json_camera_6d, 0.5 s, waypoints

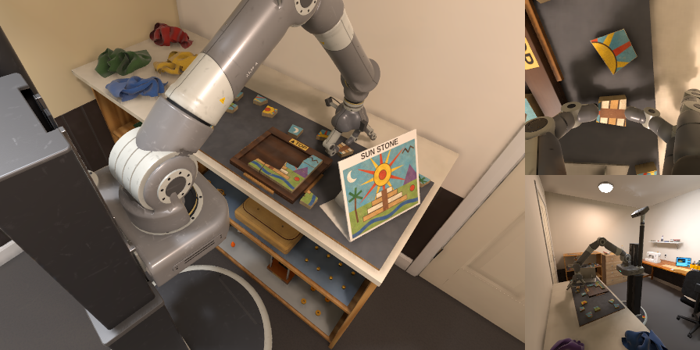R 271 -94 1094, 1 65 76, 82 -44 37, 37, tips 0 -32 158, 30 115 165, 0 28 160, -30 119 162. Base. Camera 1570, 3 -67 -74
{"arm": {"position": [0.271, -0.094, 1.094], "rotation": [-0.574, -0.621, 0.534, 0.819, -0.441, 0.367], "gripper": 0.037, "thumb": [0.000, -0.032, 0.158], "index": [0.030, 0.115, 0.165], "middle": [0.000, 0.028, 0.160], "ring": [-0.030, 0.119, 0.162]}, "base": [0.000, 0.000, 0.000]}

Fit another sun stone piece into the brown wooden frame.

{"arm": {"position": [0.257, -0.115, 1.061], "rotation": [-0.394, -0.692, 0.605, 0.919, -0.307, 0.248], "gripper": 0.022, "thumb": [0.000, -0.028, 0.157], "index": [0.030, 0.109, 0.170], "middle": [0.000, 0.022, 0.158], "ring": [-0.030, 0.105, 0.171]}, "base": [0.000, 0.000, 0.000]}
